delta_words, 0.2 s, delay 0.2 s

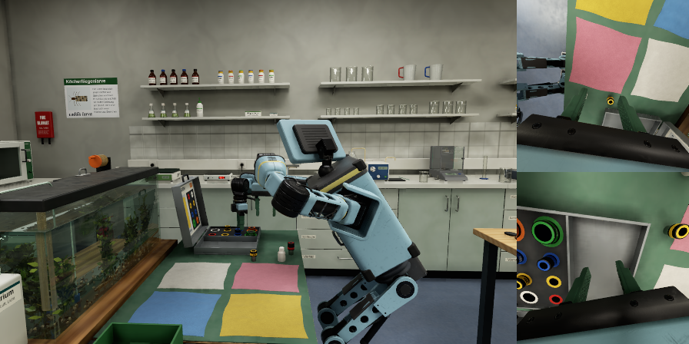R -93 464 1613, -1 100 -1, 28 -1 -96, 46. L 28 324 1314, -1 100 1, -100 -1 9, 55. Base. Camera 579, 0 12 99, 100 1 0

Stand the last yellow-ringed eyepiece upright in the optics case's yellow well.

R right 31 near 76 ccw 7 open 7 L right 0 B500500500
